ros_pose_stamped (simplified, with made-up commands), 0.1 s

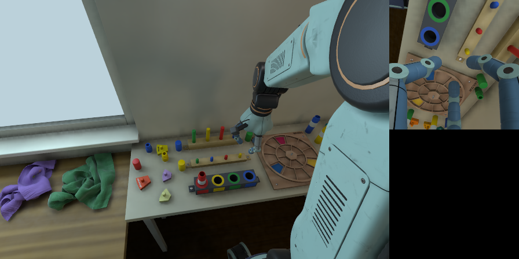R 308 -177 153, -1 1 -100, 91 -41 -2, 40, tips 0 -28 146, 24 14 146, -24 14 147. Base. Camera 44 173 661, 59 -32 -74, -47 -88 0
pose: {position: {x: 0.3081, y: -0.1769, z: 0.1532}, orientation: {x: -0.841, y: -0.541, z: 0.002, w: 0.009}}
gripper: {position: 0.0402}
thumb: {thumb_x: 0.0000, thumb_y: -0.0281, thumb_z: 0.1463}
index: {index_x: 0.0245, index_y: 0.0138, index_z: 0.1464}
middle: {middle_x: -0.0244, middle_y: 0.0140, middle_z: 0.1469}
base: {forward: 0.0000, left: 0.0000, turn_left: 0.000}

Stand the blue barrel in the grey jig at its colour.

pose: {position: {x: 0.3082, y: -0.2316, z: 0.1540}, orientation: {x: -0.848, y: -0.530, z: 0.005, w: 0.005}}
gripper: {position: 0.0408}
thumb: {thumb_x: 0.0000, thumb_y: -0.0290, thumb_z: 0.1463}
index: {index_x: 0.0250, index_y: 0.0141, index_z: 0.1464}
middle: {middle_x: -0.0246, middle_y: 0.0140, middle_z: 0.1469}
base: {forward: -0.0001, left: 0.0001, turn_left: 0.000}
